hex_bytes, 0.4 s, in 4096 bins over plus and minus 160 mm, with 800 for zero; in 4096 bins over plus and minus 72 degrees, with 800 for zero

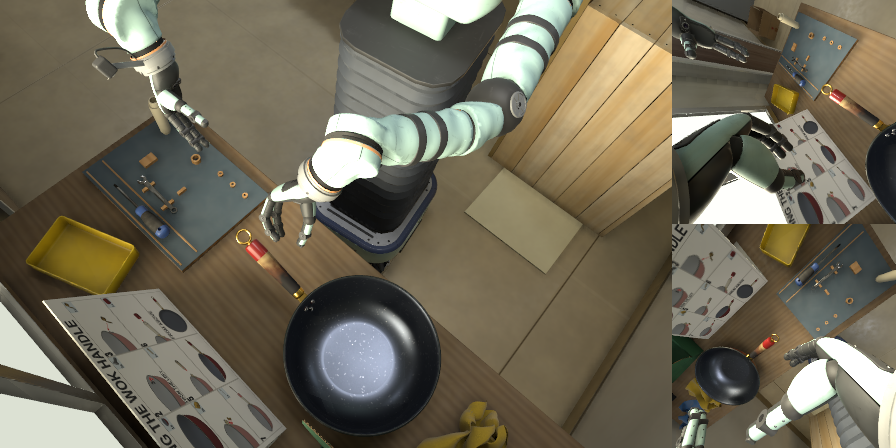R -177 638 465, 70 34 -62, -25 94 23, 81, tips 13 -11 103, 18 89 104, 3 90 105. L -29 673 305, -2 84 -54, 87 -25 -43, 26, tips 12 -20 105, 18 -59 105, 3 -59 105. Base. Camera 1070, 6 90 44, 100 -6 0

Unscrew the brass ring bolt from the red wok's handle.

80490E8658008008000008008008008008008008008008008837B48F7800800800ACC800800800800800800800800800800800800
